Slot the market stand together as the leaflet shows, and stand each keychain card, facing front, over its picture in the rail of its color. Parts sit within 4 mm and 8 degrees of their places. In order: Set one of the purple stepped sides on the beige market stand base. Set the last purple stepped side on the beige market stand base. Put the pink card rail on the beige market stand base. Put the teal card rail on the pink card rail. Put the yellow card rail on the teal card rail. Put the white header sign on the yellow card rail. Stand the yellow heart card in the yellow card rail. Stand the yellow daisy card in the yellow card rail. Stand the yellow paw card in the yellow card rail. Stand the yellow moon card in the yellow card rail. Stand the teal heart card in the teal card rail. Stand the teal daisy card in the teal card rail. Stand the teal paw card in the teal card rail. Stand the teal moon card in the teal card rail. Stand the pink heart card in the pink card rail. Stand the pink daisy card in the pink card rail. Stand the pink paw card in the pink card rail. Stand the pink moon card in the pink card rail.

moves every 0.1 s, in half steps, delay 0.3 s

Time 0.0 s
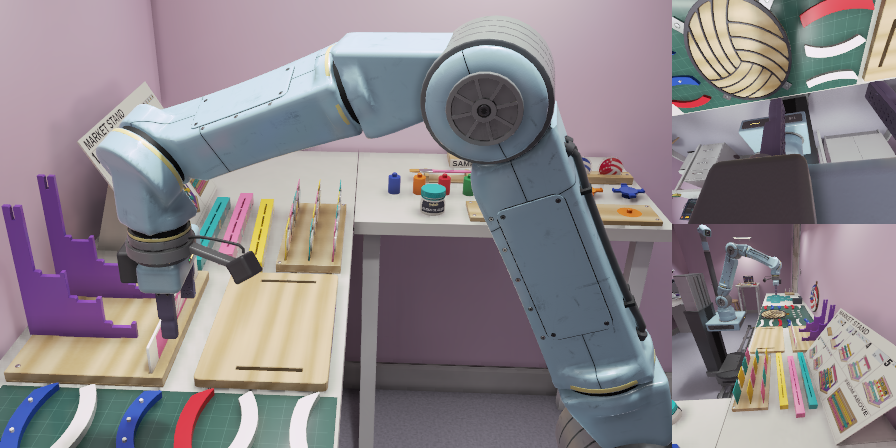C526 R454611410500600500503500600072e530537389

hold
B500498500
B500492500
B500484500
B500475499
B500467499
B500461499
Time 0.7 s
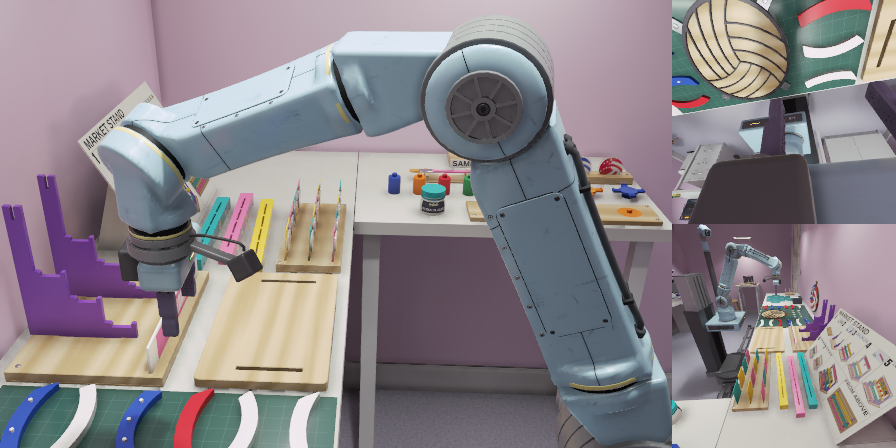C526 R454611412500600500503500600072e530537390

B499454499
B499449499
B500443499
B500439499
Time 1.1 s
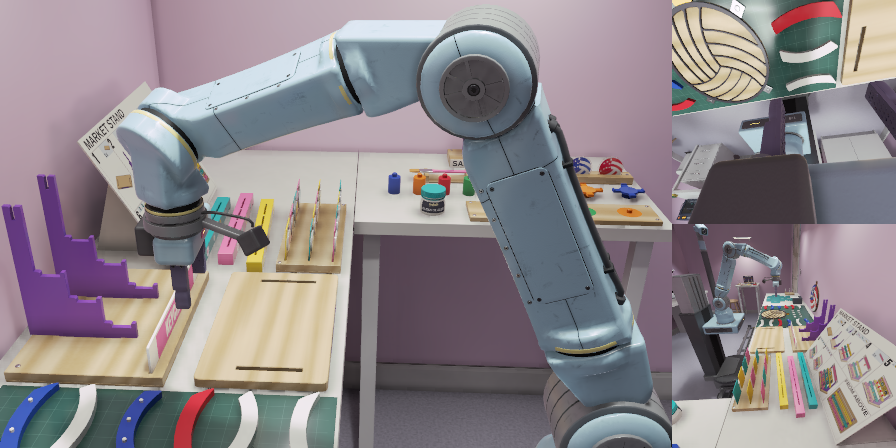C526 R455611427500600500503500600072e531537404

B500436499
B500433498
B500431498
B500431499
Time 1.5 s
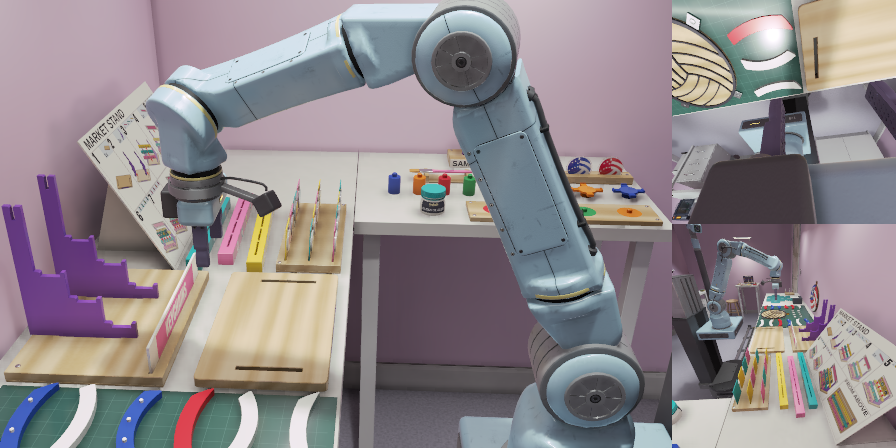C526 R456611453500600500504500600072e532537428

B500431499
B500433498
B501435498
B501439499
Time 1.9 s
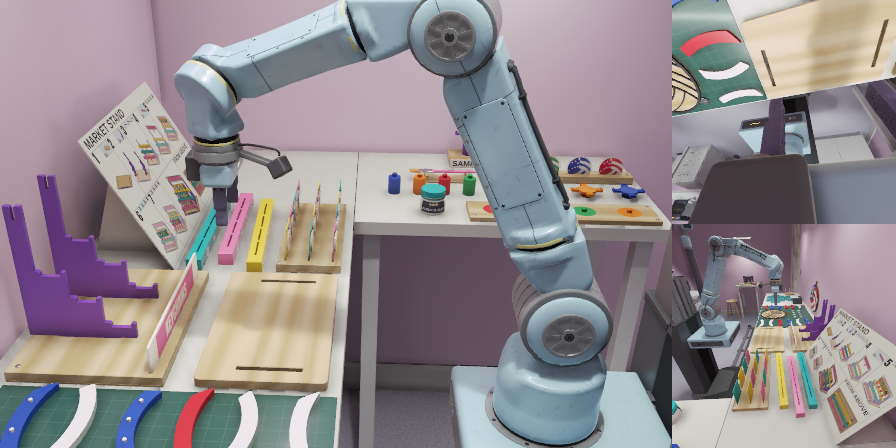C526 R458611483500600500504500600072e533537458

B500443499
B500447499
B501453499
B501460499
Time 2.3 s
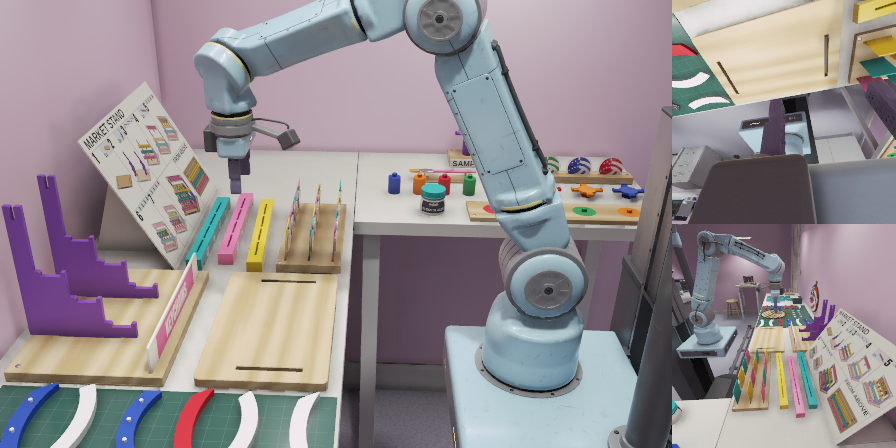C526 R459611511500600500505500600072e534537486

B500467499
B500474500
B500482500
B500490500
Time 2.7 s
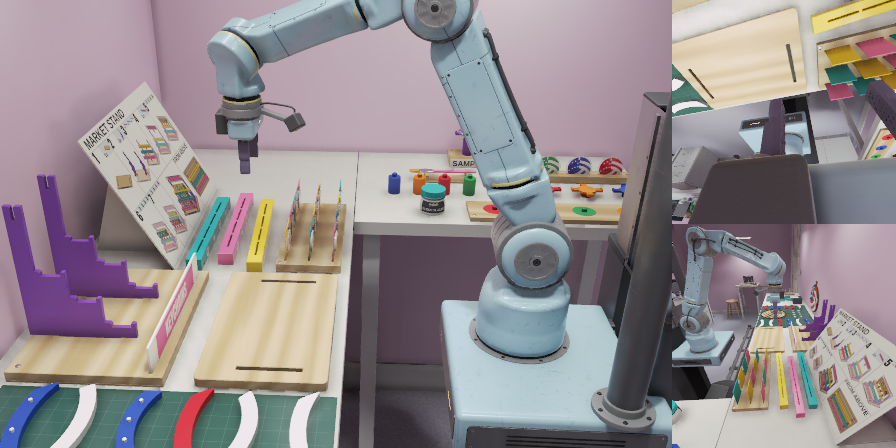C526 R460611531500600500505500600072e535537507

hold
hold
hold
hold
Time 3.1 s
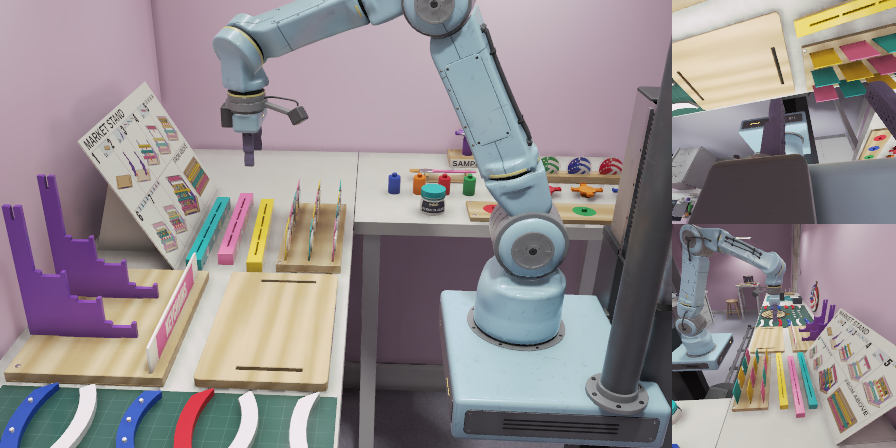C526 R460611538500600500505500600072e536537516

hold
R499500478
R495500454500500500460
R485506431501500504460
R475516421500500507460
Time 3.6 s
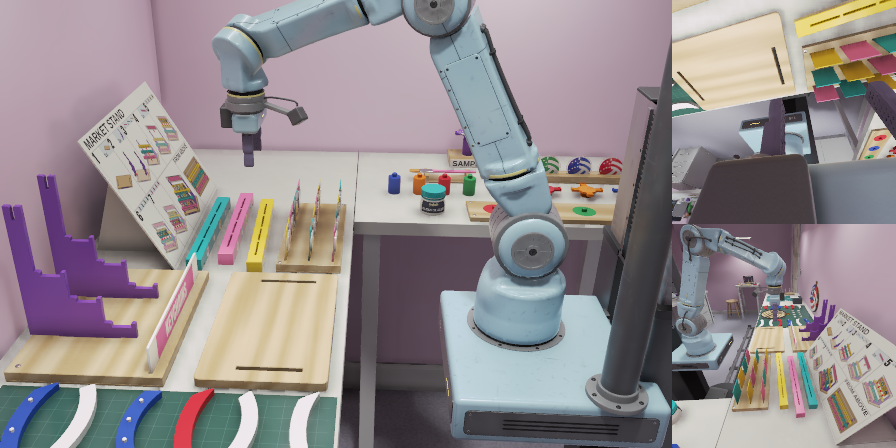C526 R460611538500600500505500600072e536537516

R463526418500498510463
R453532418501498514500
R450534417501500514500
R449532416499500516500
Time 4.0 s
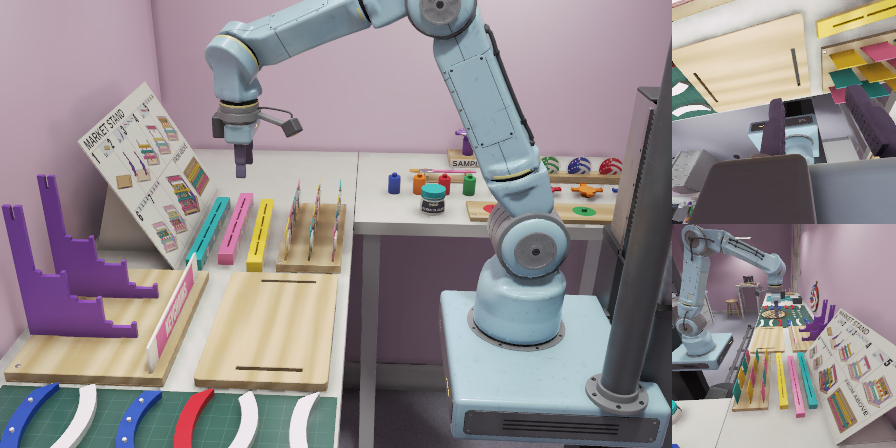C526 R457613525497600500505500600048e536537512

R447534420499500516500
R447534423501500514500
R441534429501498514500
R437534440501498512500
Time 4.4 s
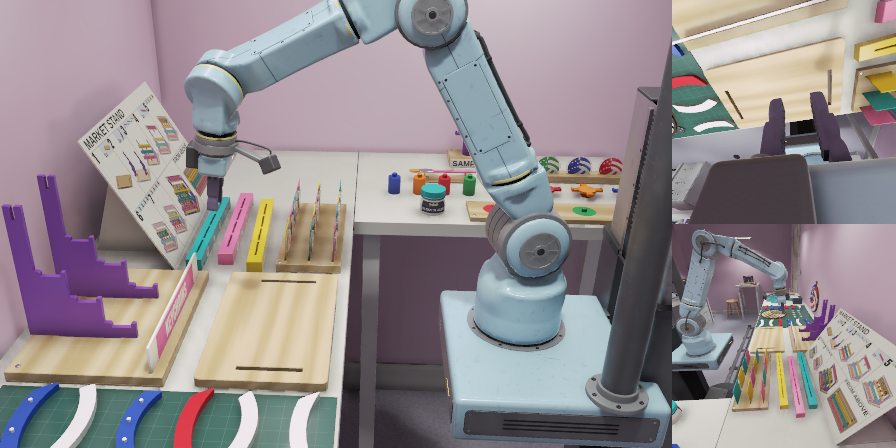C526 R447620507487599501504500600024e530540506

R431536452500500510500
R424538462
R418536474500500503500
R411538482500500503500
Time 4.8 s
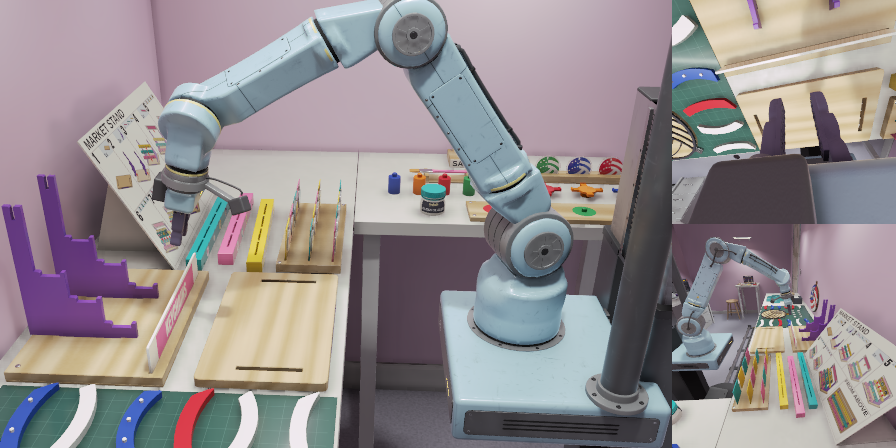C526 R435627491477597501503500600024e521546499

R412536489
R420532493
R438526494
R456518495
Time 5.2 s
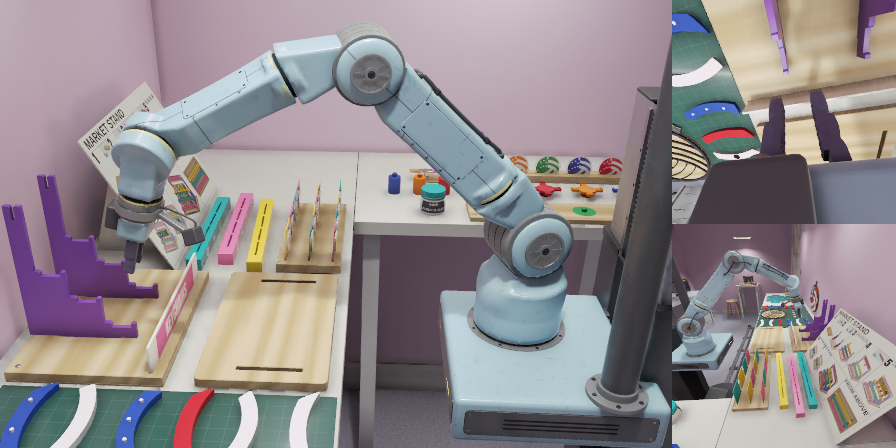C526 R417635484474597501504500600024e507558494

R479508498
hold
hold
hold
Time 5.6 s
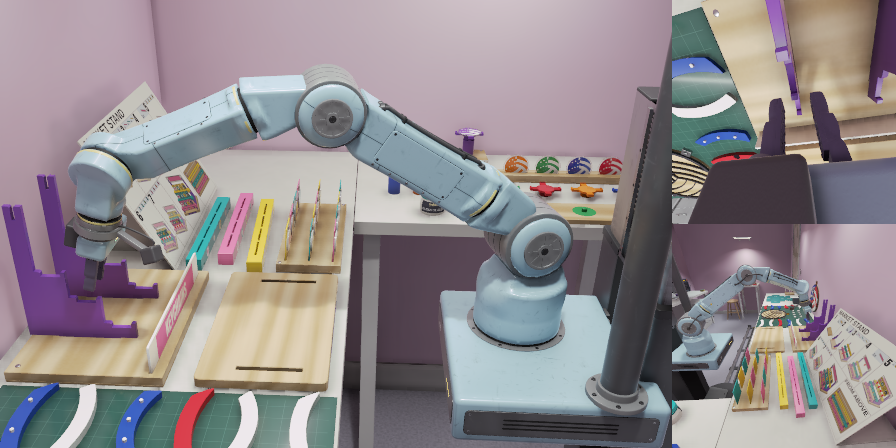C526 R403641483474597501504500600024e495572493

hold
R498518501
R498538501
R500552503
R501550504501500502500
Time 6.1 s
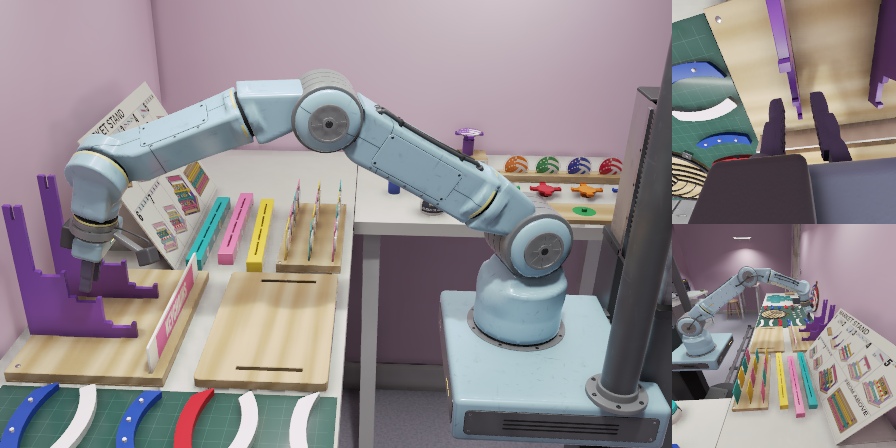C526 R402641483474597501504500600024e495573493

R499542506
R499530506
R501516504
hold
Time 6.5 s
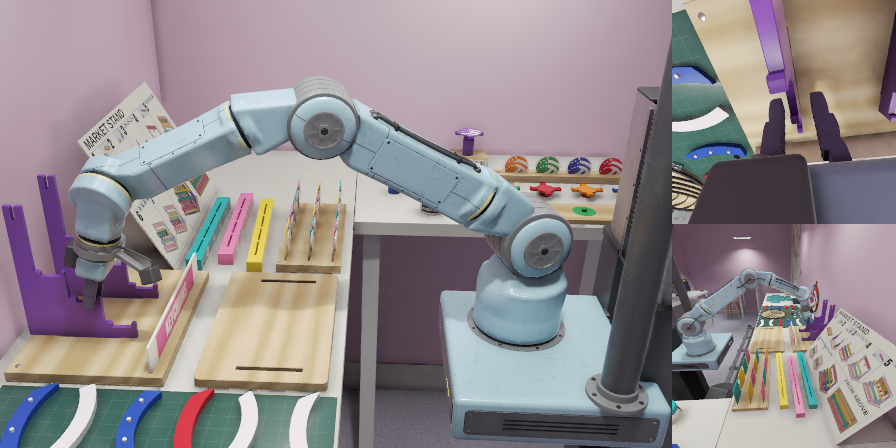C526 R402651483474596501504500600024e493576493

hold
R500500500500500500476
hold
hold
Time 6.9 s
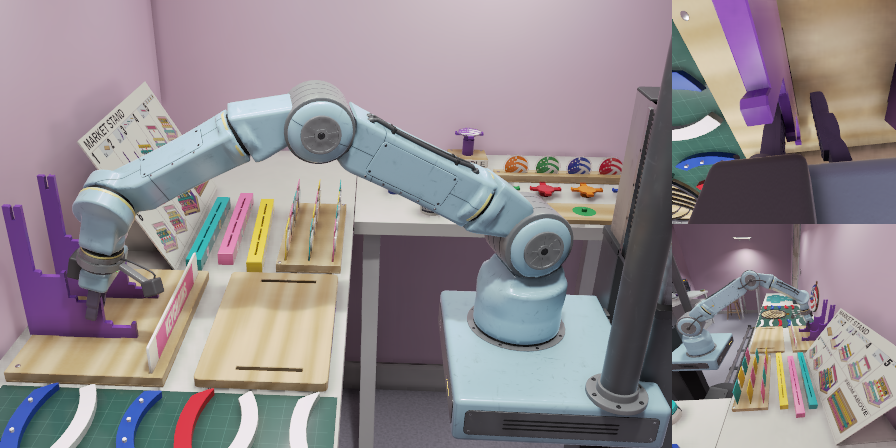C526 R402655484473596501503500600024e492577493

hold
hold
hold
hold
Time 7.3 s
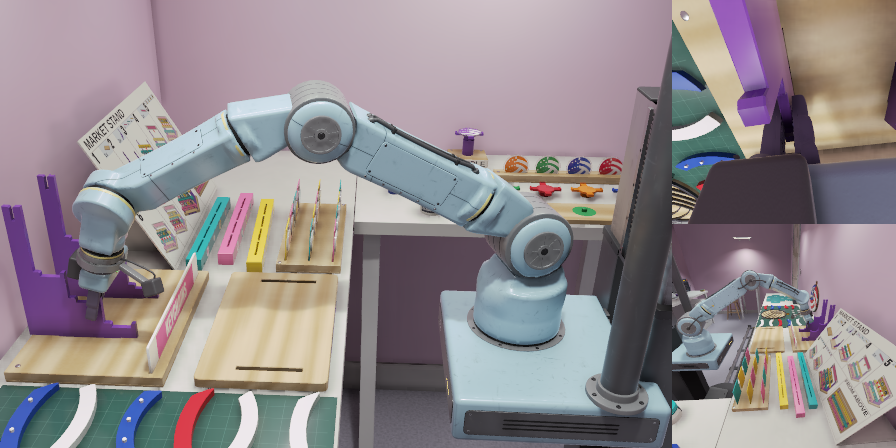C526 R402655484473596501503500600008e492577493

hold
R500478500
R500454500
R502430499
R504424499
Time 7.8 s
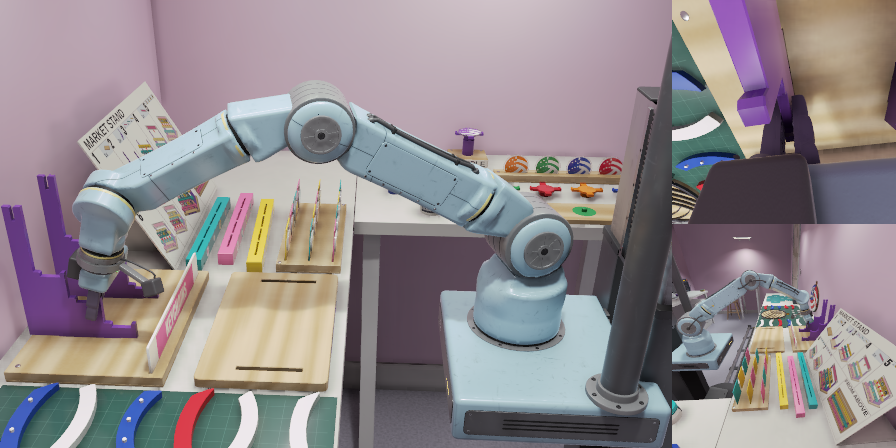C526 R402655484474596501504499600008e492577493

R507434500
R507454500
R504476499
hold
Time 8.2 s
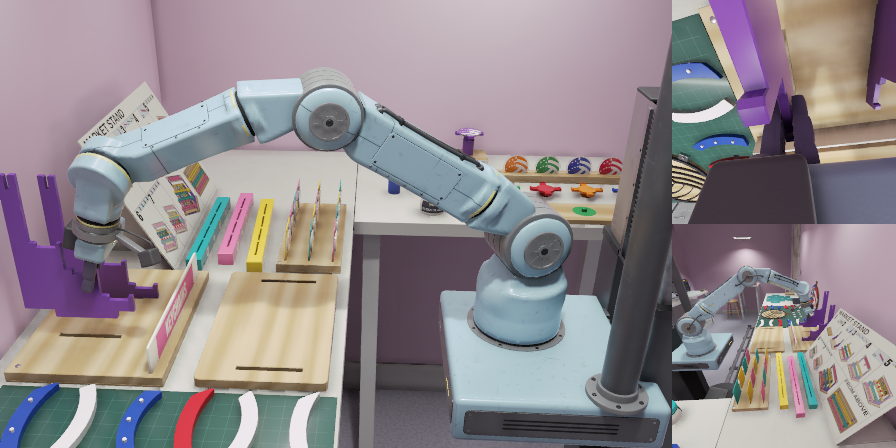C526 R403641484474596501504500600008e495572493

hold
hold
R522494499
R546488495
R572484486
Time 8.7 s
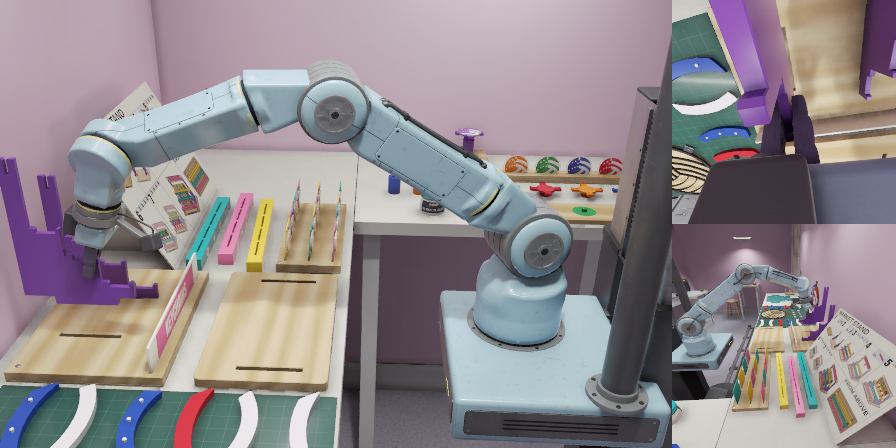C526 R404636484474596501503499600008e497570494

R588490476
R595496470
R600500467
R600500467
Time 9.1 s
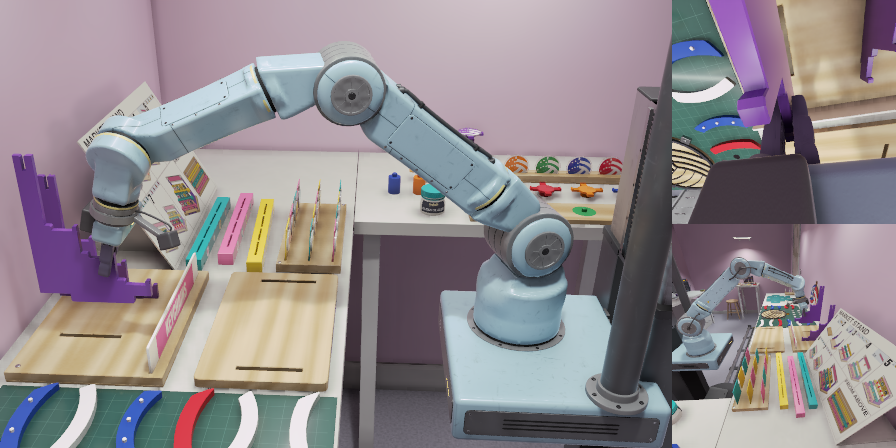C526 R413635483473596501504500600008e504561493

R600500467
R597500466
R597500466
R597500466
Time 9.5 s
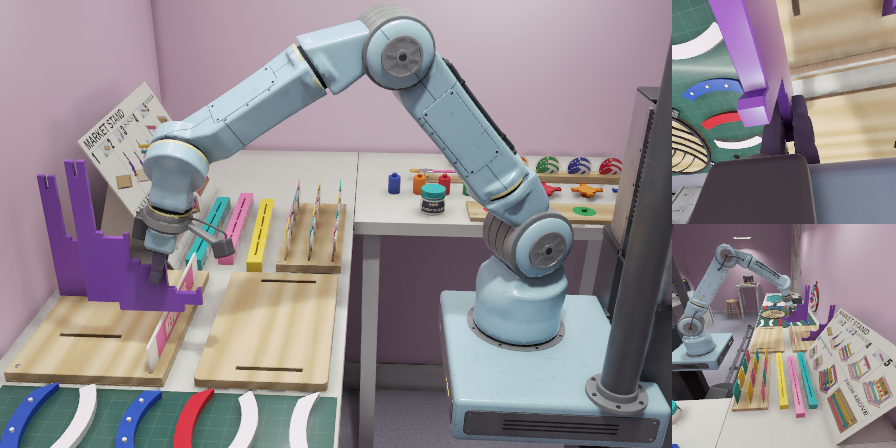C526 R434634476473596501504500600008e520548490

R594502469
R587516472
R574530479
R558550487
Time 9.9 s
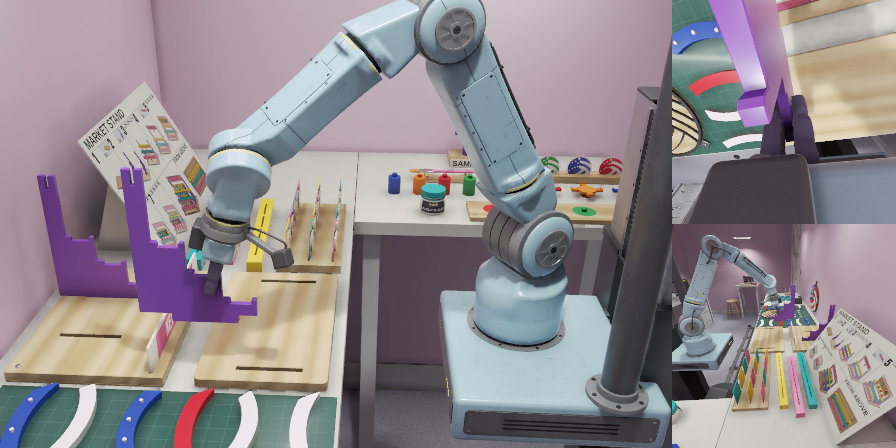C526 R455634469473596501503500600008e534540489

R544560495
R530556497
R520540500498500501500
R510520500
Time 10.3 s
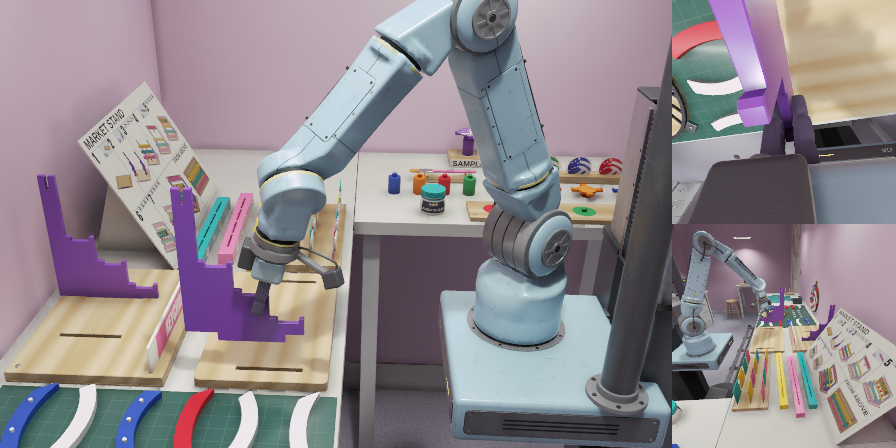C526 R472641464473596501503500600008e542537487

hold
R500498500
hold
hold
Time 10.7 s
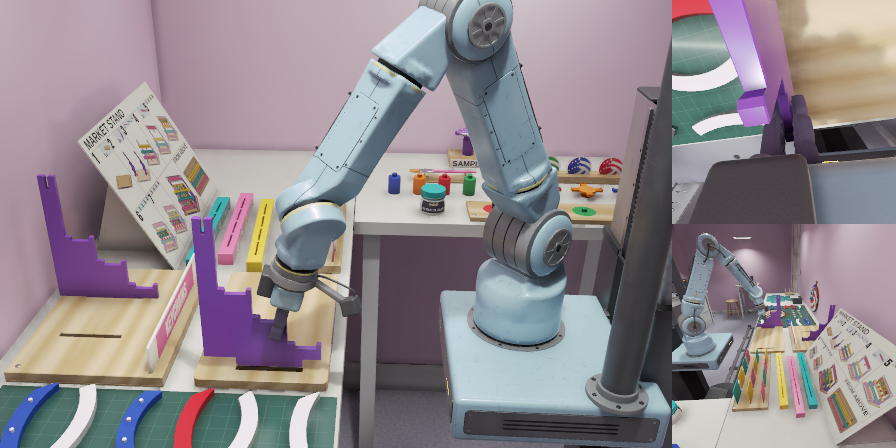C526 R477650464473596501503500600008e540539484

R499500498
R498504497
R498508497
R499512498
R500518500
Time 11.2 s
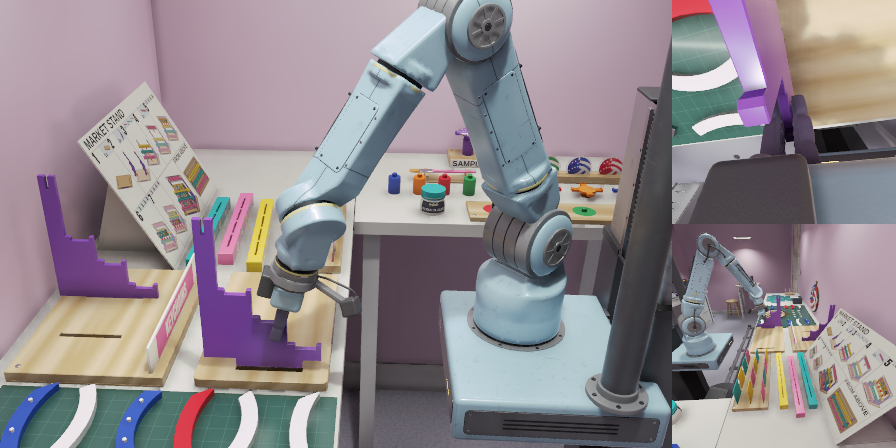C526 R476650464473596501503500600008e540539484

R500522500
R500514500
R500504500
hold
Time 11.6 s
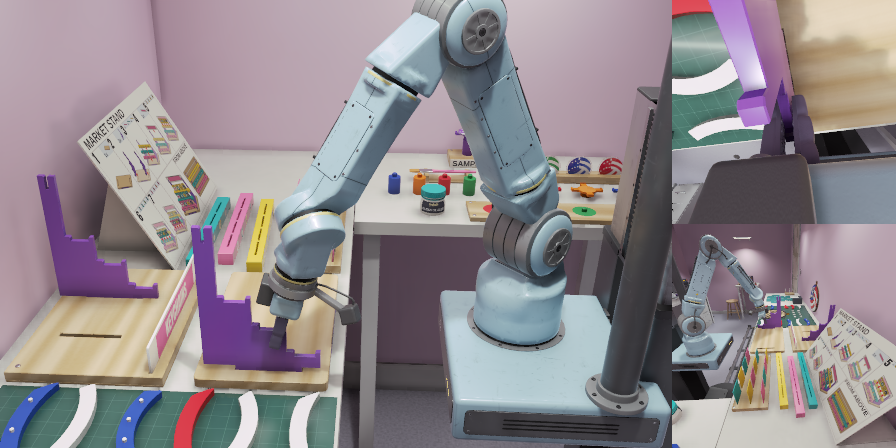C526 R476654464473596501503500600008e538540482

hold
R500502500500500500516
hold
hold
hold
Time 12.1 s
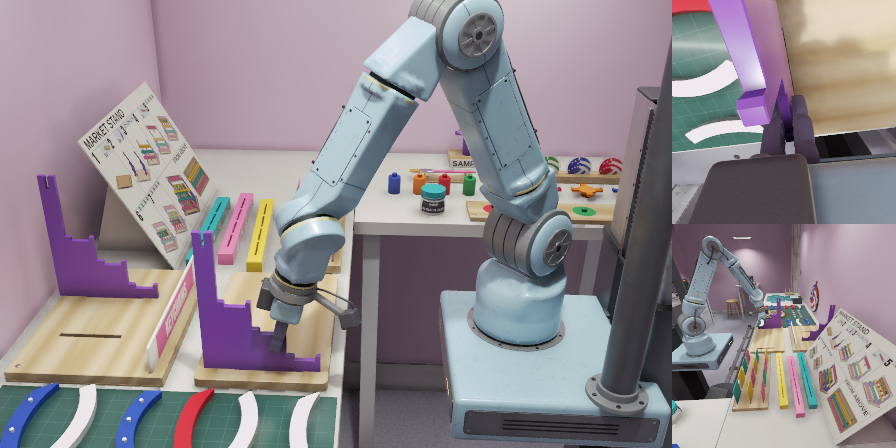C526 R476655464473596501503500600008e537541481

hold
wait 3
R504478495
R507452490
R510430493
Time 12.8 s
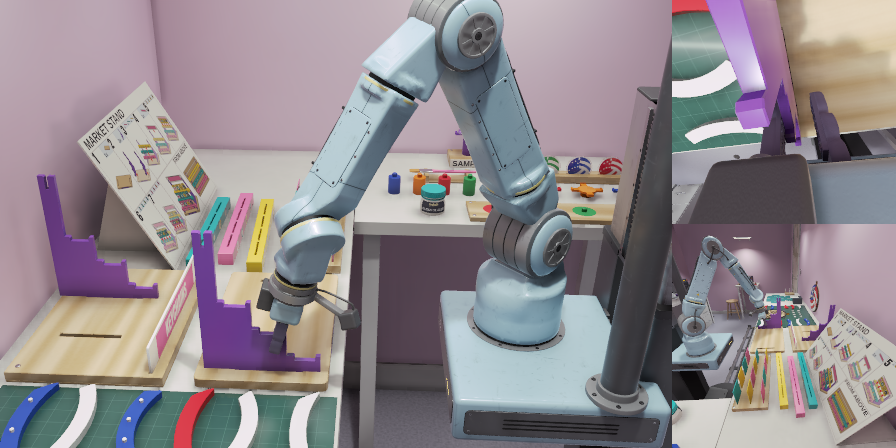C526 R476655463473596501504500600024e537541481

R510426503
R510442533
R507464562
R504482588
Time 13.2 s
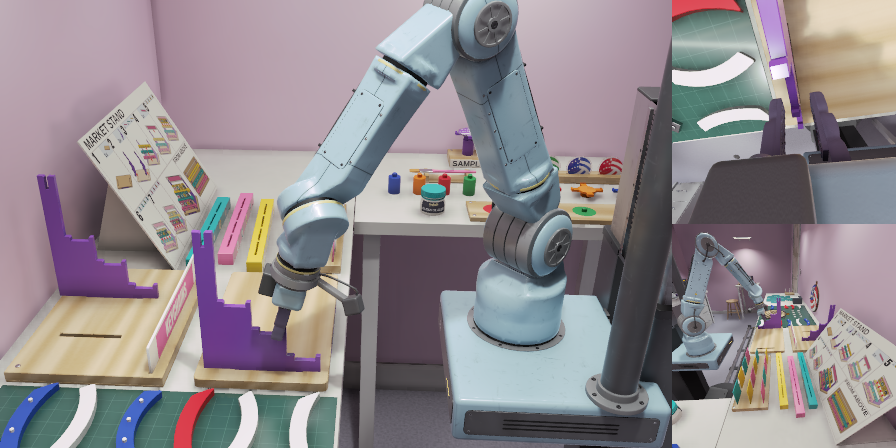C526 R477646462473596501503500600024e543537485

R505492599
R506496604
R503496603
R495494596
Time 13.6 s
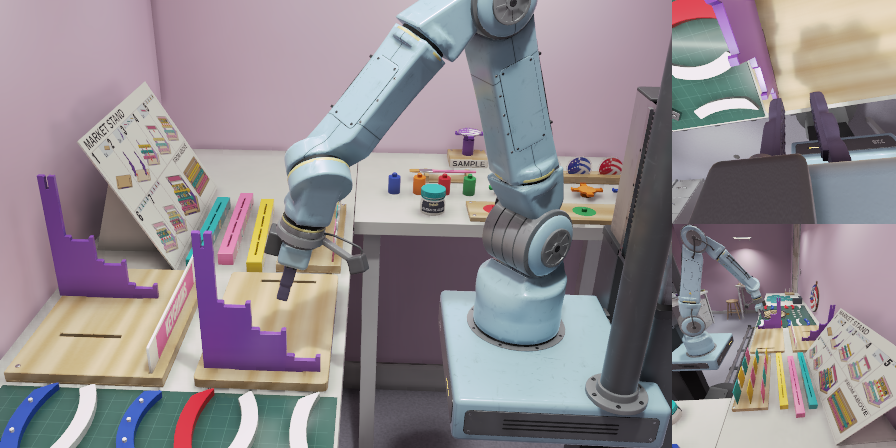C526 R479637474473596501504500600024e550533494

R486496588
R469498571
R451498557
R432500539
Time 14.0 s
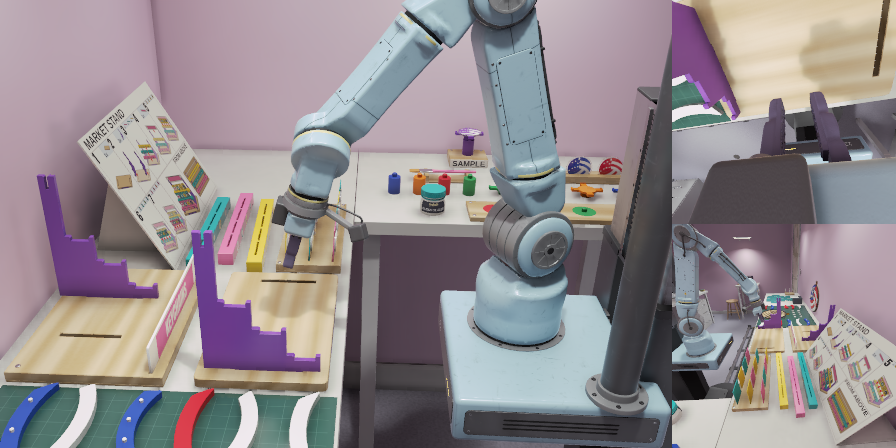C526 R479636496473596500503500600024e553531503

R415500524
R404502512
R396502508
R394502505
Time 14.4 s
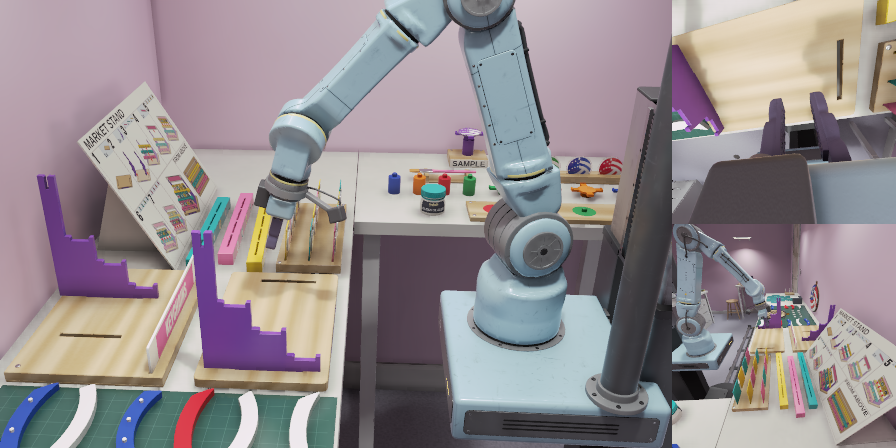C526 R469636509473596501503500600024e545533506

R395502504e422544489
R395504504500502500500
R397506503
R396512506500500500500
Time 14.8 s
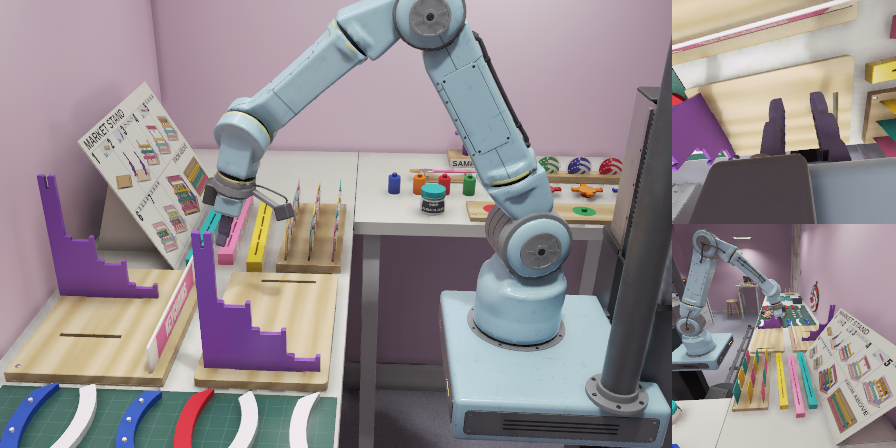C526 R447636511474596501503500600024e528541506

R398520504
R405530504
R414534505
R432528503
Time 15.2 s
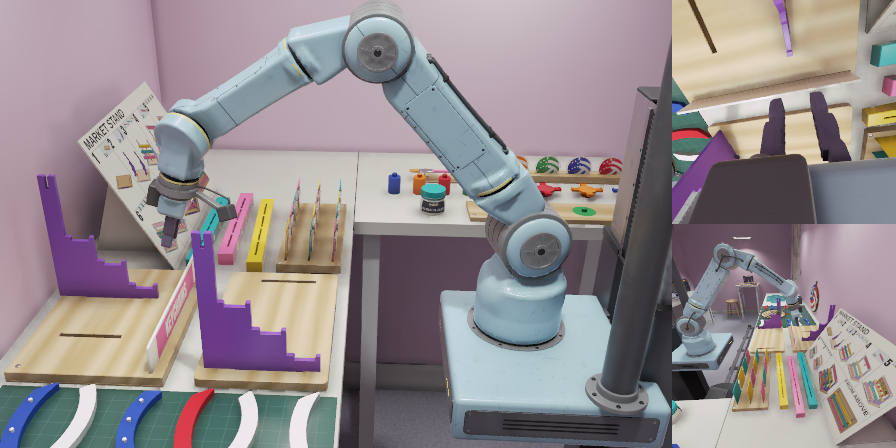C526 R425637512474597501504500600024e511553504

R454518502
R476508501
hold
hold
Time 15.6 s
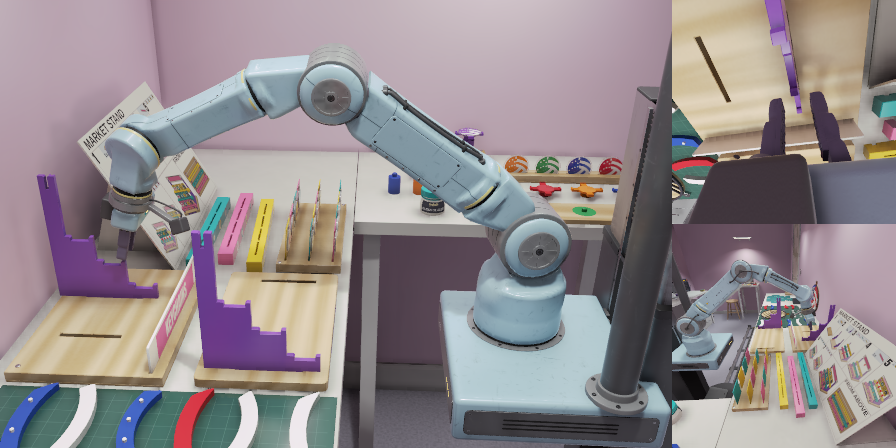C526 R406644513475597501504500600024e497568505

hold
R501516502
R502530503501500502500
R501536504
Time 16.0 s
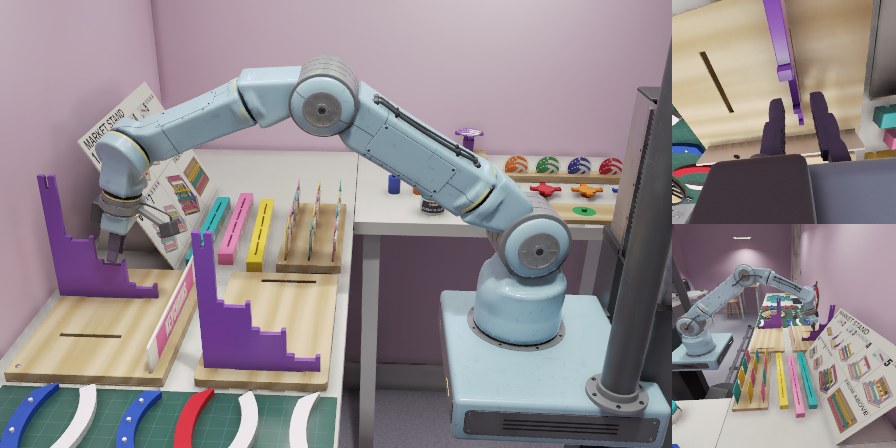C526 R403645513474597501504500600024e494571506

R501532504502500499500
R501528504
R501524504
hold
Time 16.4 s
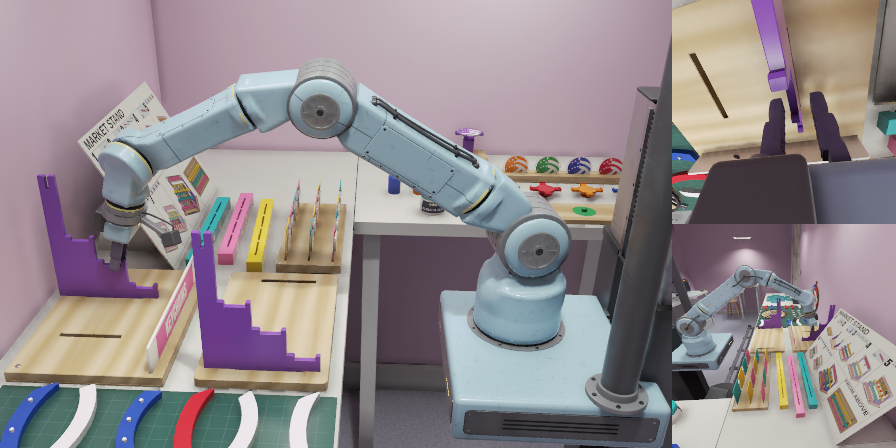C526 R403650513473596501504500600024e493572506

R501506502
hold
R500500500500500500476
hold
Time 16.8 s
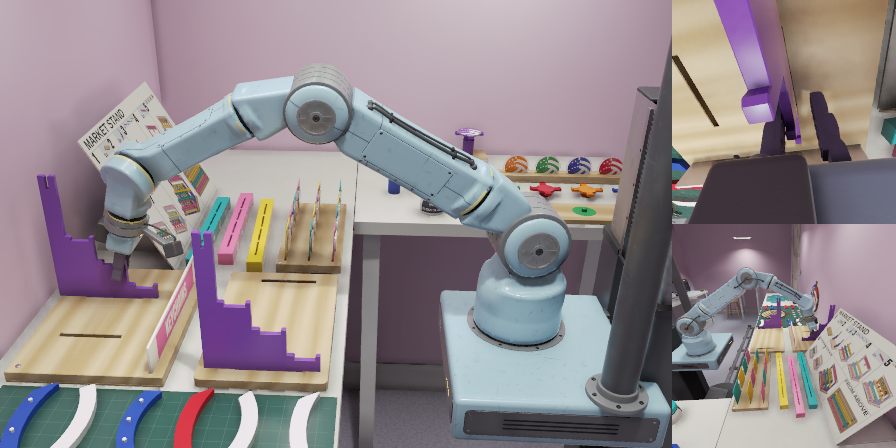C526 R404655514474597502504499600024e492574506

hold
hold
hold
hold
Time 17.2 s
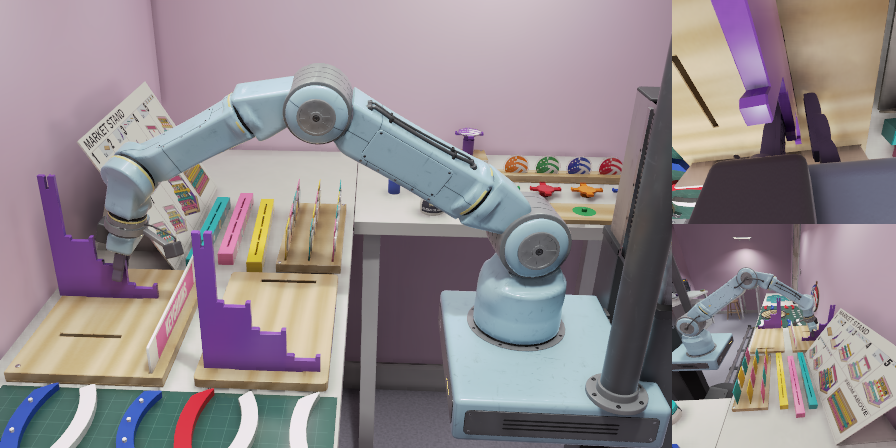C526 R404655514474597502504499600013e492574506

hold
hold
R500478500
R500454500
R502432499
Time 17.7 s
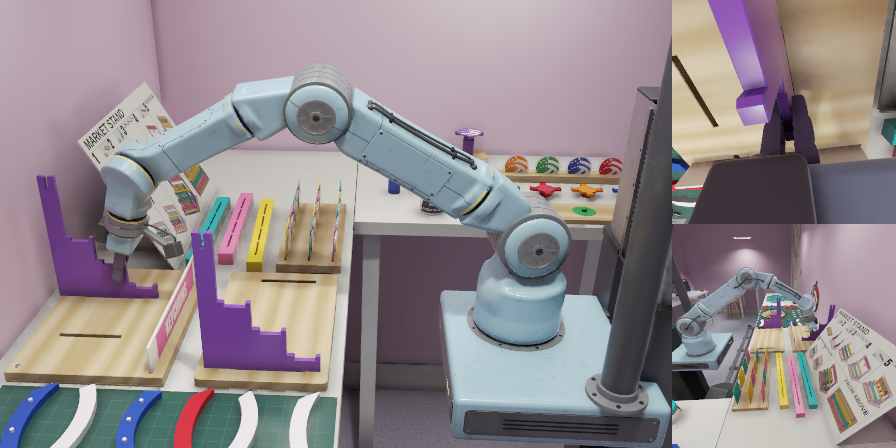C526 R404655514474597502504499600008e492574506

R504424499
R507434500
R507452500
R503476500
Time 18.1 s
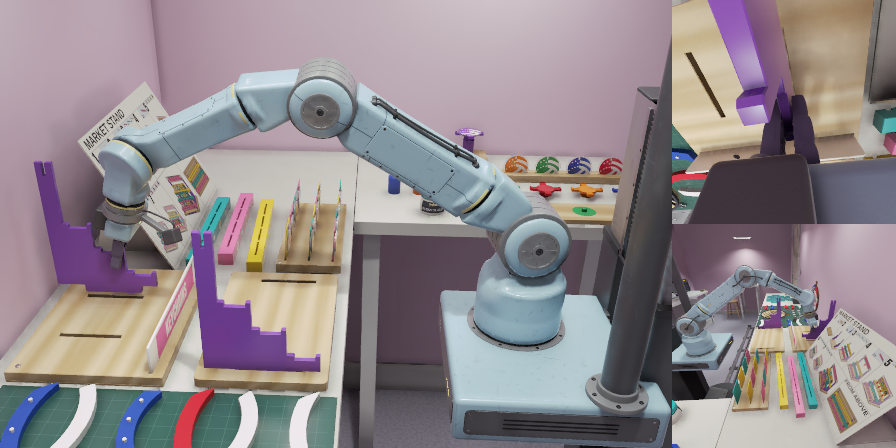C526 R404647514474597502504499600008e494571506

hold
hold
hold
R523492498
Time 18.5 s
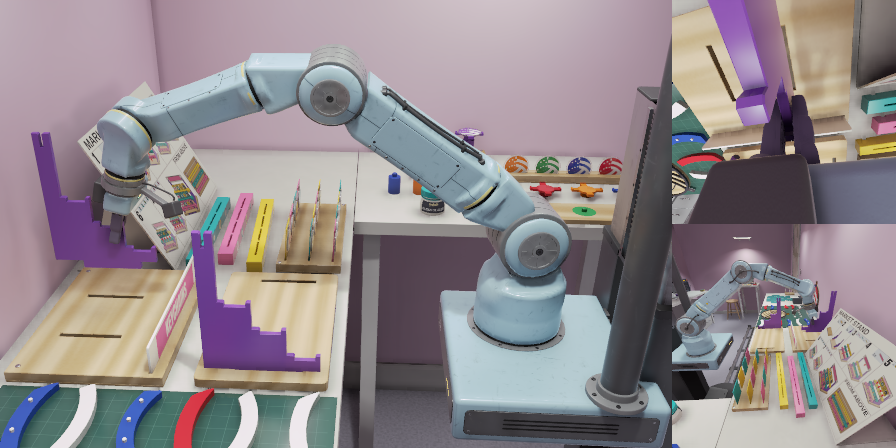C526 R405636514474597502504499600008e497567506

R547484499
R574482505
R589492515
R600496522
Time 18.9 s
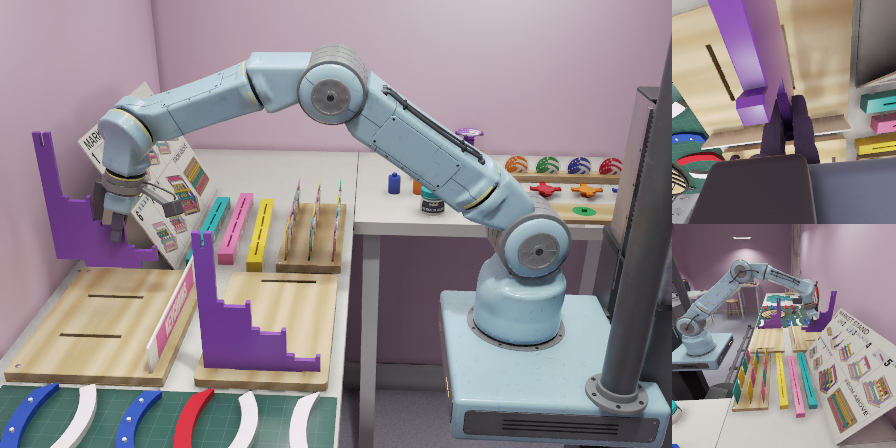C526 R407636514475597502504499600008e499565506

R602498526
R601500524
R601500524
R601500524
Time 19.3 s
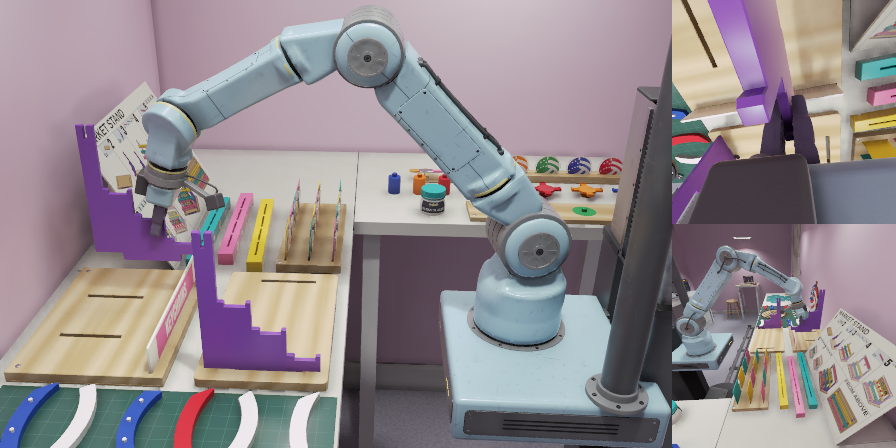C526 R425634517474597502504499600008e513551507

R600500527
R600502527
R598504524
R589516518
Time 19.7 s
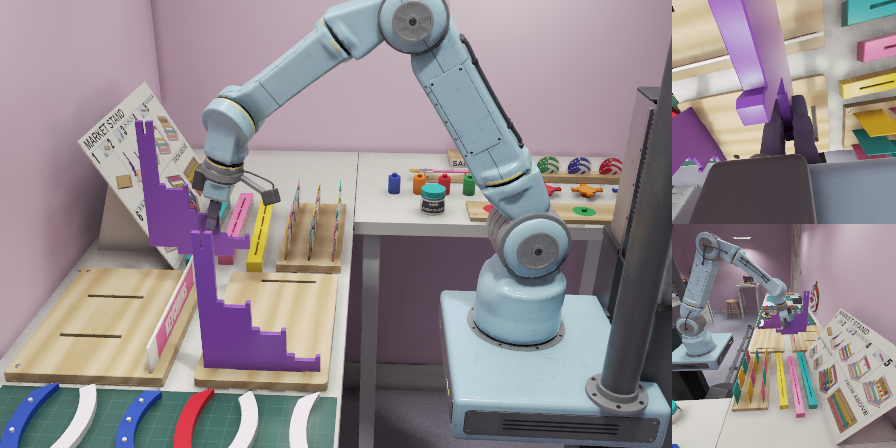C526 R447634522474597502504499600008e528541510

R576530515498500501500
R559548508
R542560503
R530556500
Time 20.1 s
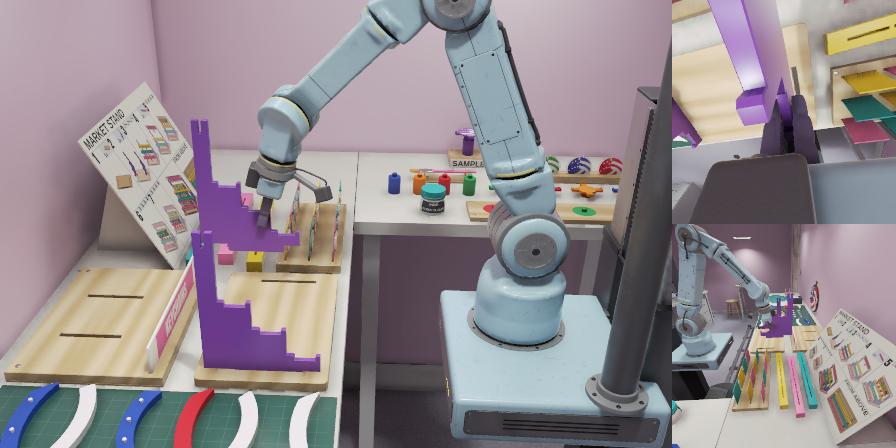C526 R468636528474597502504499600008e542534513

R522540499
R512520499
hold
hold
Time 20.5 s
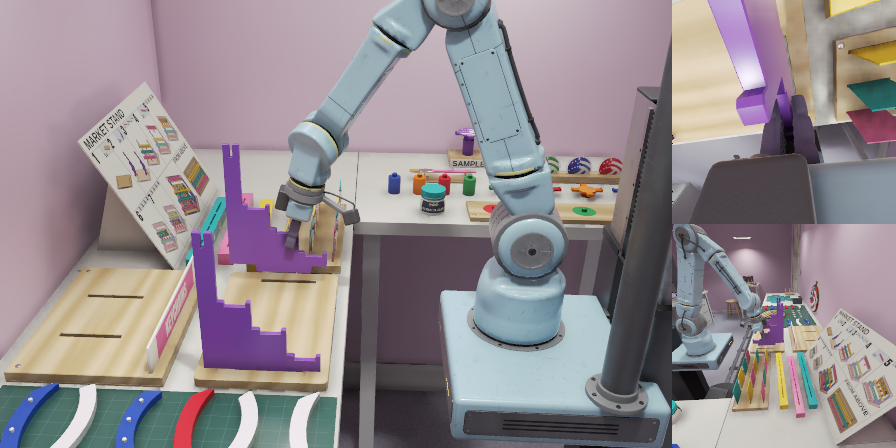C526 R478647529474596501504500600008e542535515

hold
hold
hold
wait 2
R499502498
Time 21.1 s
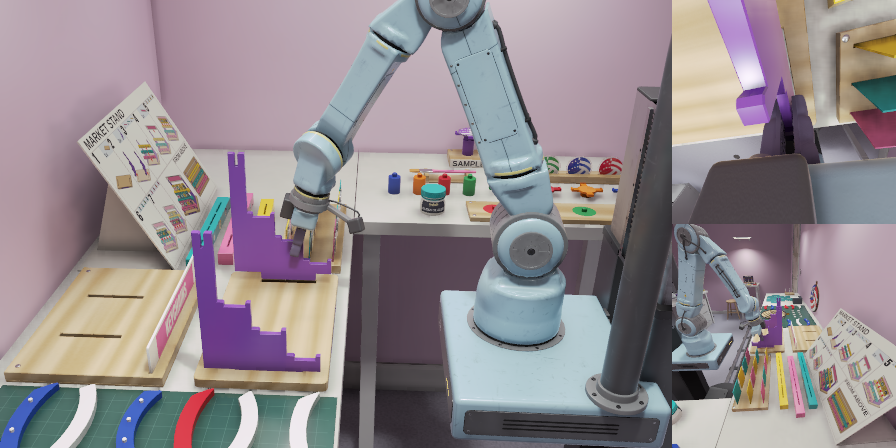C526 R479650529474596501504500600008e540535516

R497504500
R497508500
R500512500
R500520500
R500524500
R497520500
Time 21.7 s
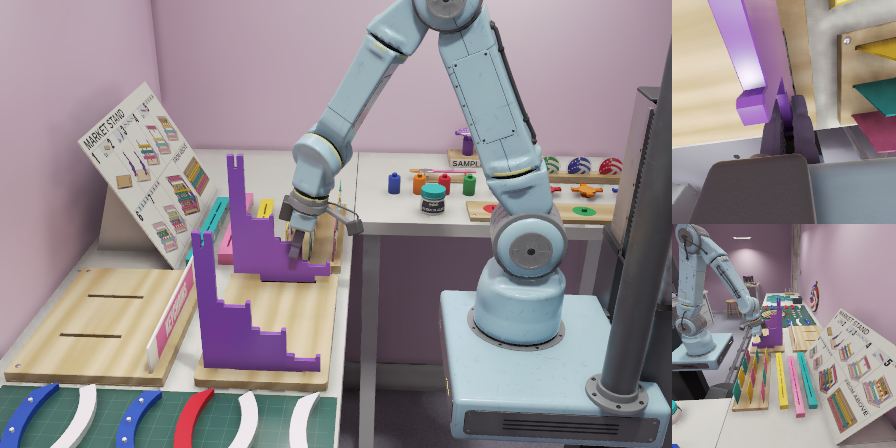C526 R479651529474596501504500600008e539536516

hold
hold
R499500498500500500500
R500500500500500500516
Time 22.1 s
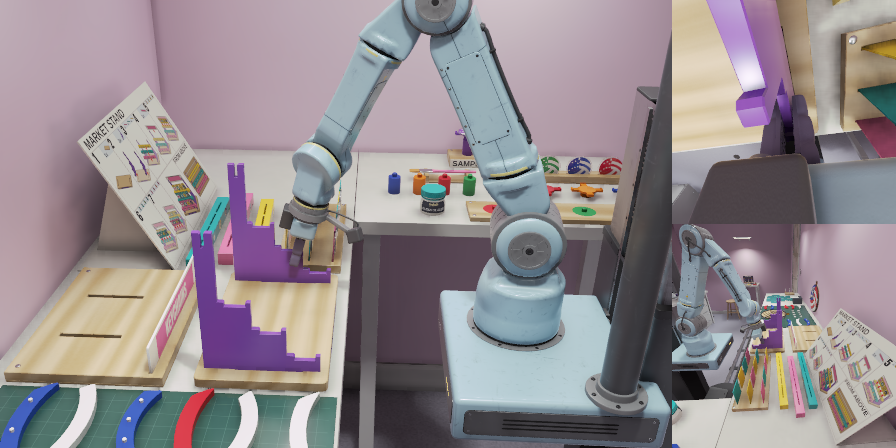C526 R479655529474597501504500600008e536537517

hold
R500500500
hold
hold
